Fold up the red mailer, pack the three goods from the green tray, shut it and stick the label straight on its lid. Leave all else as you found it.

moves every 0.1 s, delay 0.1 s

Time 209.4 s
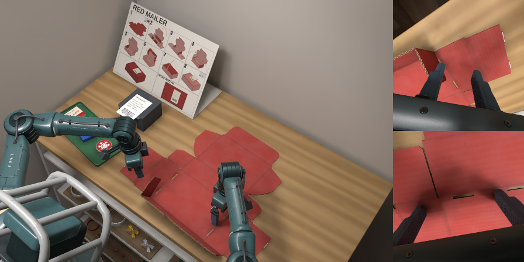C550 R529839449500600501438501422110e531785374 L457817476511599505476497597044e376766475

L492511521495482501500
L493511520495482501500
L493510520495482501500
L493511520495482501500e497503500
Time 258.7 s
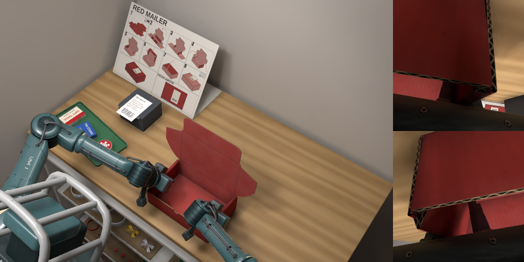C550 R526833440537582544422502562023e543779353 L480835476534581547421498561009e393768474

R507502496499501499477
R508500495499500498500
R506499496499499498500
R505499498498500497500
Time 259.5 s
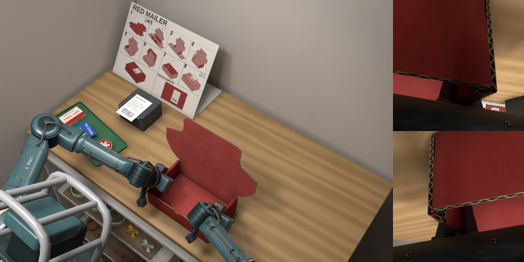C550 R527833439536582544421502561008e544779351 L480835476535581547421498561010e393768474

hold
R503504500499500498507
R503509500
R502512500
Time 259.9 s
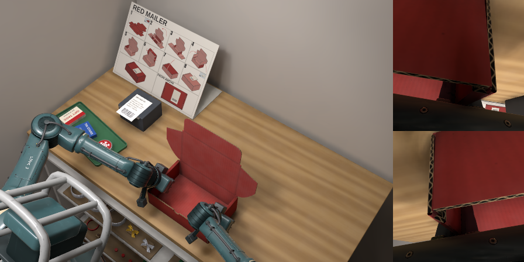C550 R527833439536582545420502560009e544779351 L481835476534581547421498561009e393768474

R502517500
R501522500498501499507
R501525500
R501524500495500497500
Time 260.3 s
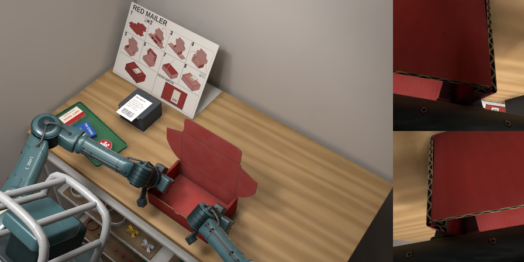C550 R527835439537581545421502561010e544781351 L481835476534581547421498561009e394768474

R502522499494500495510
R503521499495501494504
R503520500497501494500
hold
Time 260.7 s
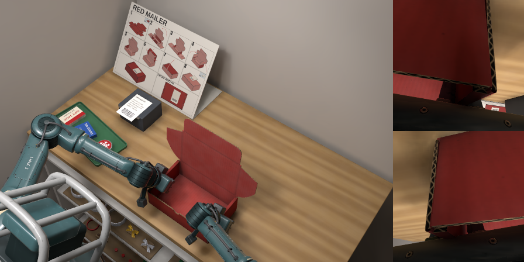C550 R528836438539583540420509560015e543780353 L480835476534581547421498561009e394768474

R502521501499501496500
hold
hold
R501506502502502500511e500500500 L498504501501500503516
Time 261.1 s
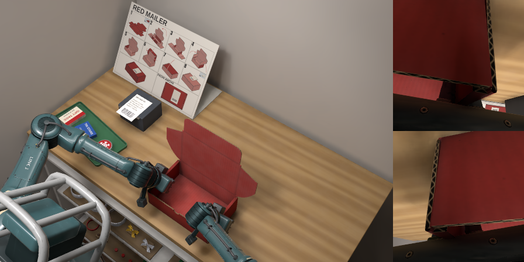C550 R528836438539583540420509559015e543780353 L480835476534581547421498561009e394769474

R500493503505502503500e502494495 L498500501
R500490503e501497497 L497496502
R500493502e500498500 L499491501
hold
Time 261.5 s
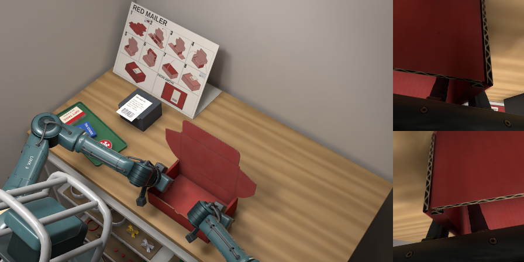C550 R527833439537583543420504560026e543779352 L480834476532582547421496561025e393768474

hold
hold
hold
R501479500500500500503 L501477499500499500503
R502457498 L500455499499499500540
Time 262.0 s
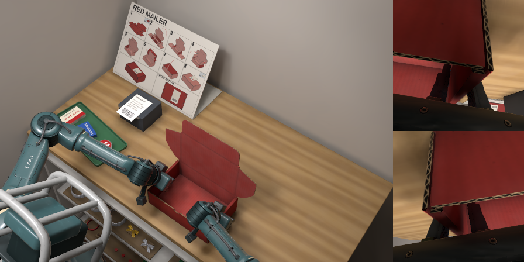C550 R527832439538582543421505561026e544777352 L480832476532582548421495561025e393765473

R505450493498500502500 L492450502497497500540e486476498
R508460487495500505500 L481463506495494501540e482480498
R512474479491500508500 L470480512492490502540e474489500
R514487471487500511500 L460494516489487503540
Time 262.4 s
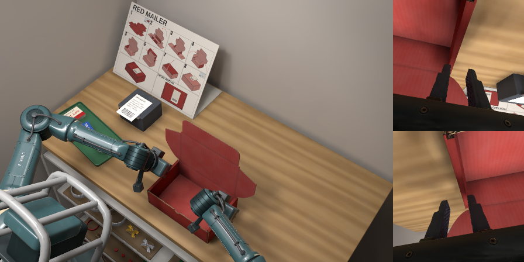C550 R530813435534586539420504560029e545769346 L475813478529584545417498556032e385757473

R515495467486500512500 L455500518487486503538
R516495466486500512500 L455501519487486503500
R516495466486501512500e502494484 L456503521488486504500
R515494467486501513500 L457506523488486504500
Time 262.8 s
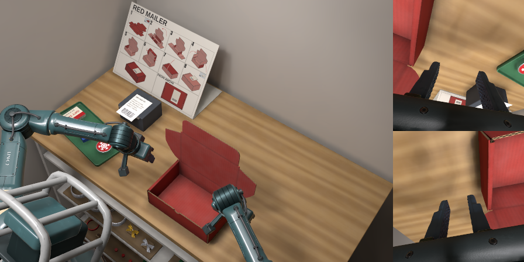C550 R537810421518596521420502560029e546767338 L456813485517593533407503537068e370759473

R516494467486500512500 L459509527487485503500
R515494469487500511500 L461510530487485503500e480507497
R509496481491500507500 L462511532488486504500e484505497
R503499493 L463512533488486504500e489506498
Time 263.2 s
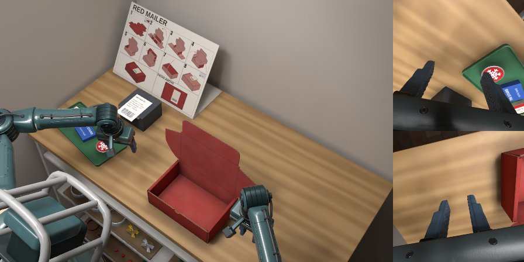C550 R543808409502600503420500560029e547766334 L440816496508598519402504518074e362762472

L463513534488486503500
L466512531488487503500
L479507519493492502500
L493502506
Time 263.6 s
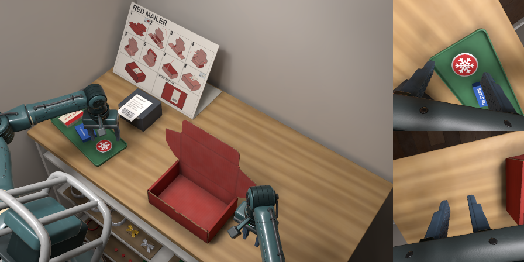C550 R543807407500600500420500560029e547766334 L423821511501600500400501496074e358766472

hold
hold
L500515501500500500497
L499529502500500500497
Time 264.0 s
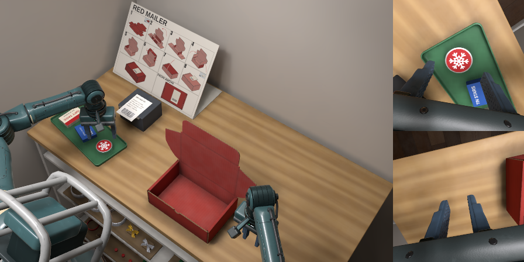C550 R543807407500600500420500560029e547766334 L423821511500600500400500495074e358766471

L499531502
L499525501
L500522500
L500519500e502504501
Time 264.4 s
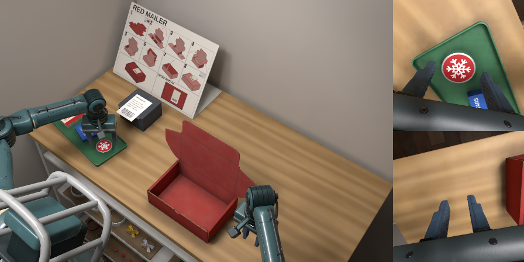C550 R543807407500600500420500560029e547766334 L422834512500600500400500495071e359771472

L500511500e501499500
Le500499500
hold
L500500500500500500495
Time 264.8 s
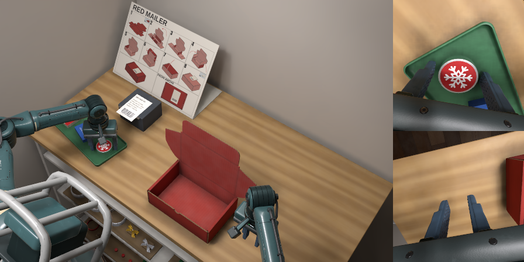C550 R543807407500600500420500560029e547766334 L422838512500600500400500495071e359771472

hold
L500500500500500500495
hold
L500500500500500500495
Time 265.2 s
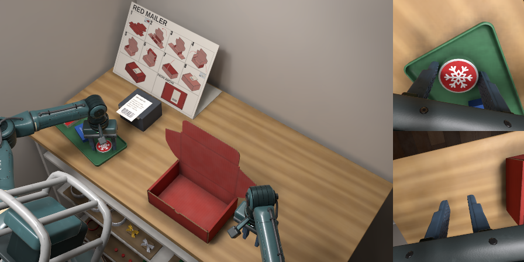C550 R543808407500600500420500560029e547766334 L422838512500600500400500495062e359771472

hold
L500500500500500500495
hold
L500500500500500500495
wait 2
L502482498500501500500
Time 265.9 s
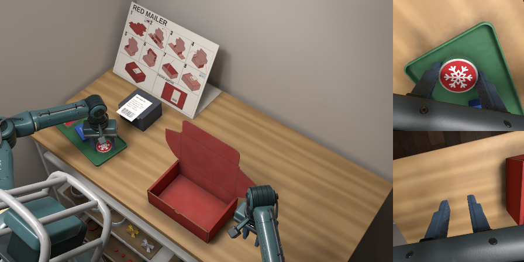C550 R543807407500600500420500560029e547766334 L422838512500600500400500495056e359771472

L506465495500502500500
L516463486500506500500
L527471476500511500500
L533476470500513500500e518488503
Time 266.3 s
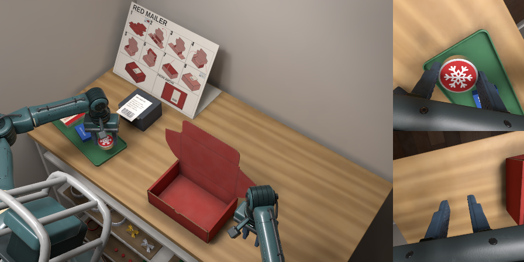C550 R543807407500600500420500560029e547766334 L429824506500600500400500504056e361767472

L535478469500513500500e522487503
L536481469500514500500e526488503
L538484469500514500500e528490502
L540488469499513500500e533493502
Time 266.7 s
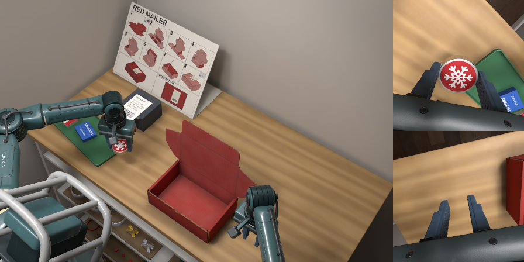C550 R543808407500600500420500560029e547766334 L444816493500600501403500525056e371761473

L542492471499512500500e537495501
L543496472500511500500e538495499
L544499471500511499500e539497497
L543500470500510499500e539498495
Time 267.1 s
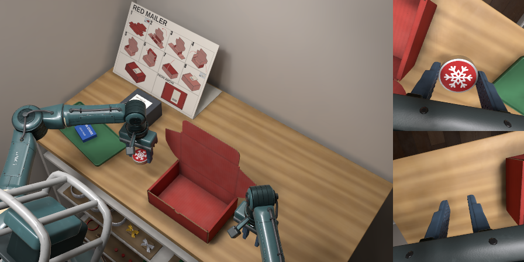C550 R543808407500600500420500560029e547766334 L463813480500600500409500541056e388759473

L541501469500510500500e539497492
L539502467500508500500
L537503465500507499500
L536504463500506499500
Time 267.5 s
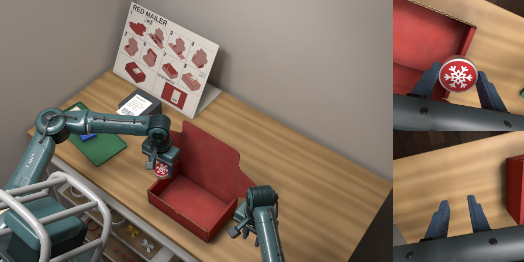C550 R543808407500600500420500560029e547766334 L480814466500600500415500552056e405759469

L536504463500506500500
R500500500 L536504463500506500500e538500481
L532504466500506499500e534499481
L520502478
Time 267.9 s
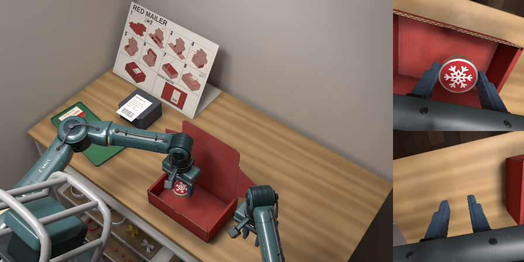C550 R543807407500600500420500560029e547766334 L495816450500600500420500560056e421759462

hold
hold
hold
L502518503
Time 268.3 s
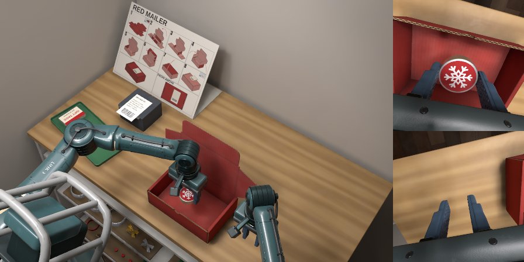C550 R543807407500600500420500560029e547766334 L497816448501600500420500560056e422760461

L503537505
L502544504
L501539501500500500500
L500529500e502513500
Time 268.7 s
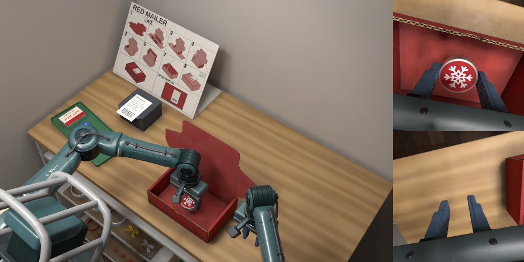C550 R543807407500600500420500560029e547766334 L498833450500600500420500560056e424769462

L500519500e503505499
L500508500e501504500
L500502499500500500510e500501500
L500500500500500500507
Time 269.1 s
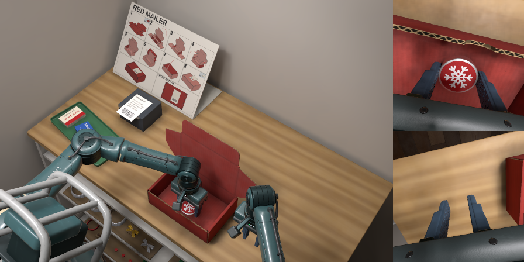C550 R543807407500600500420500560029e547766334 L498838450500600500420500560056e424771461

hold
hold
L500497500
L500478500
L499458500500500500509
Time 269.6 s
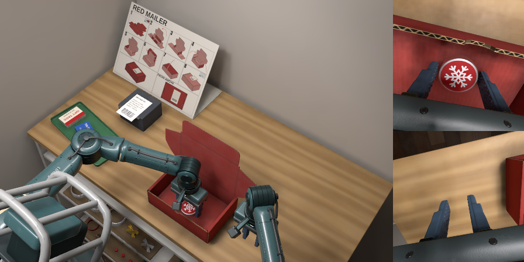C550 R543808407500600500420500560029e547766334 L498837450500600500420500561063e424769461

L497449503500499500500
L493453507500498500500
L481468520500494500500e480482509
L470484531500491500500e470488515
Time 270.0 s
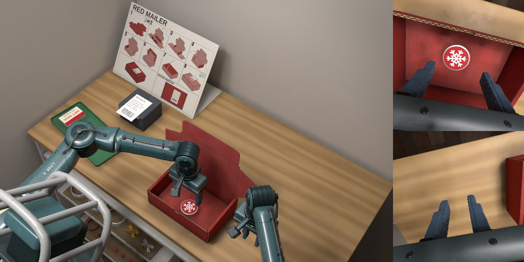C550 R543808407500600500420500560029e547766334 L496816452501600500419500559072e419760463

L464494537499490500500e464496518
L464498537499489501500e462500516
L463499537500488501500e463499513
L462499536501488500500
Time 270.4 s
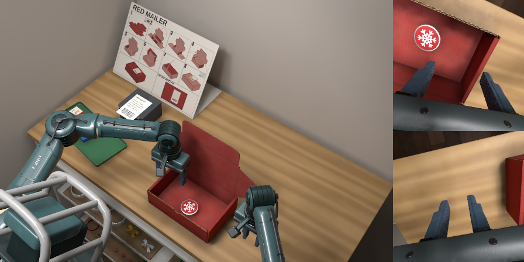C550 R543808407500600500420500560029e547766334 L480814467500600500411500545072e403758470

L460498534500486500500
L459499531500484501500
L459501528500483501500
L459501527500482500500e463500503
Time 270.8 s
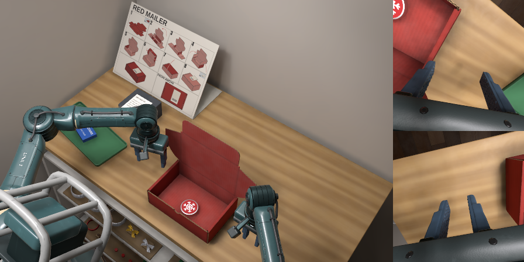C550 R543807407500600500420500560029e547766334 L463813482500600500403500524072e386760473

L459501527500482500500e464500501
L459502528500482500500e467502500
L459505530500483501500e469506499
L459505532500484501500e470506497
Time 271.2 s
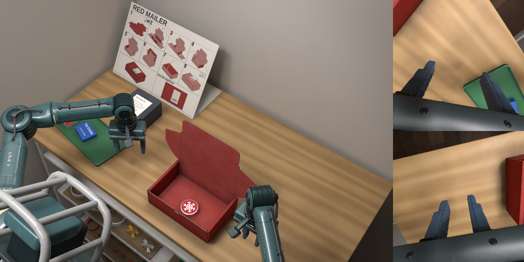C550 R543807407500600500420500560029e547766334 L445814493501600500400501497072e370761473

L459506533500484500500e474506497
L460506534500485500500e476505496
L461507534500486500500
L461507534500486501500
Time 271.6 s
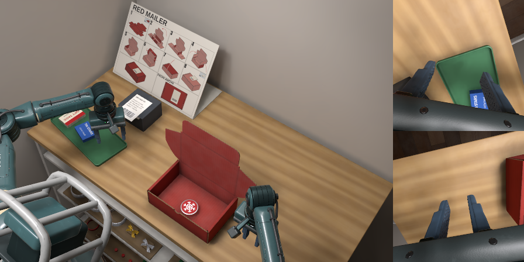C550 R543807407500600500420500560029e547766334 L428817508501600500403501474072e360763472

L461507534500485501500
L461507534500485500500
L461507534501486500500
L464506531501487501500e497501499
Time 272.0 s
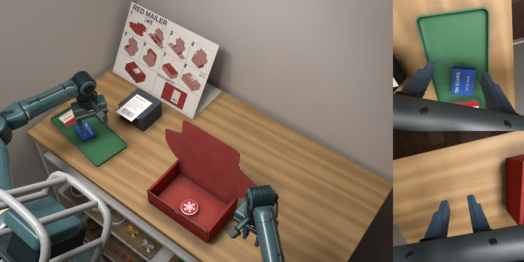C550 R543807407500600500420500560029e547766334 L411820523501600499411500454072e355766471

L477504519500492500500
L493500507500497500500
hold
L501500500
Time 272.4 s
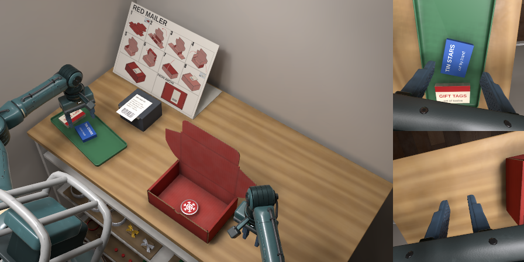C550 R543807407500600500420500560029e547766334 L403821530500600500416500445072e356766471

L501503500
L502515501
L503527501500501500500
L502529501
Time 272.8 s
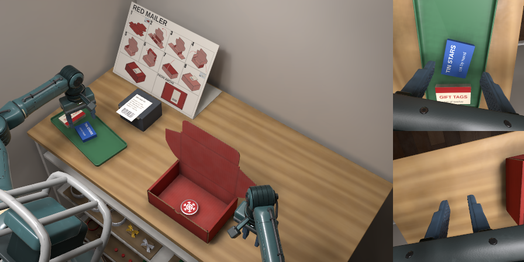C550 R543807407500600500420500560029e547766334 L403825530500600500416500445072e356768471

L501525501
L500521500
L500519500
L500512500
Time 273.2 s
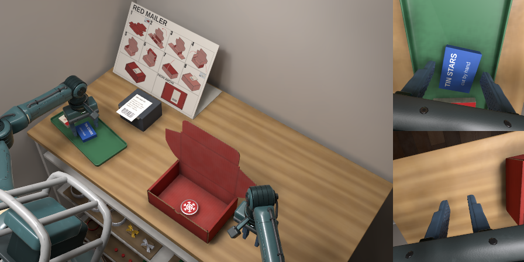C550 R543807407500600500420500560029e547766334 L404836530500600500416500446072e357772472

hold
hold
L500499500500500500495
hold
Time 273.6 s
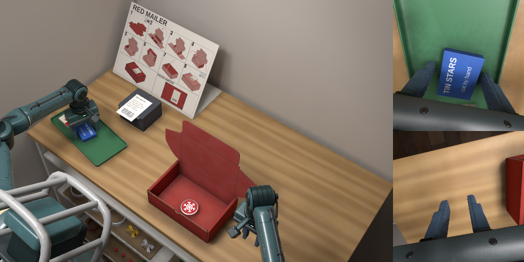C550 R543807407500600500420500560029e547766334 L404838530500600500416500446071e357772472

L500500500
L500500500500500500495
hold
L500500500500500500495
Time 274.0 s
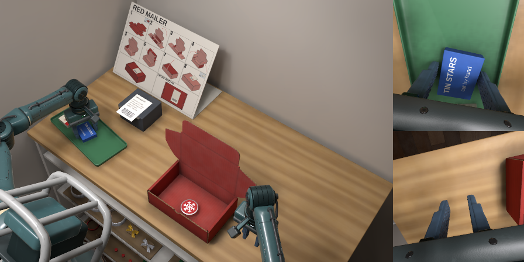C550 R543807407500600500420500560029e547766334 L404838530500600500416500446062e357772472

hold
L500500500500500500495
hold
L500500500500500500495
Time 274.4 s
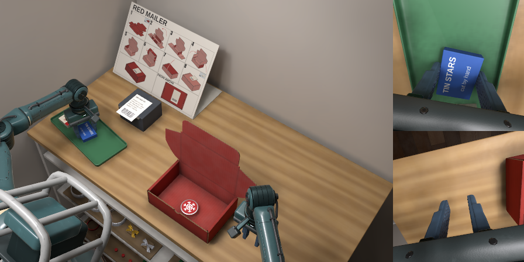C550 R543807407500600500420500560029e547766334 L404838530500600500416500446054e357772472

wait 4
L503482498500501500500
L507465493500503500500e497486498
L520465482501507500500e498484498
L532478472500512500500e502488499
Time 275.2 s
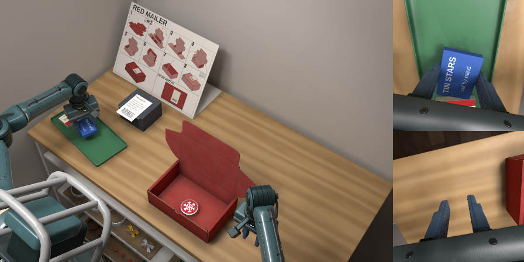C550 R543807407500600500420500560029e547766334 L406828528500600500414500449054e356770471

L538485467500514500500
L539486465500515500500
L539486464499515500500
L540487464499515500500
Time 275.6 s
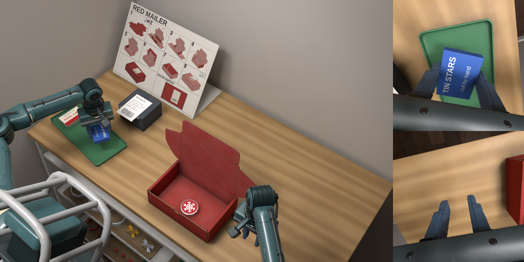C550 R543807407500600500420500560029e547766334 L422822513500600501405500468054e358766471

L540487465500515500500e520490503
L539487465500515500500e523489503
L540488466499515499500e527491503
L542491467499516499500e530492502
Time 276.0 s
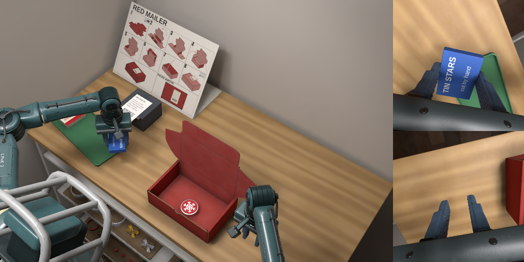C550 R543807407500600500420500560029e547766334 L439816498500600500401500490054e367762473

L543494469500518500500
L543496470500519500500
L543498472500518500500
L543499473500518499500
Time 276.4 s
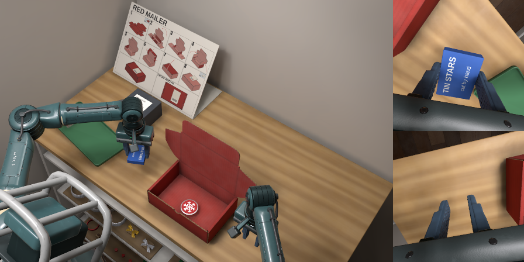C550 R543807407500600500420500560029e547766334 L460814483500600500402499520054e386759473

L545500473500517499500e541497493
L546501472500514500500
L546501472500511500500
L546502471500510499500
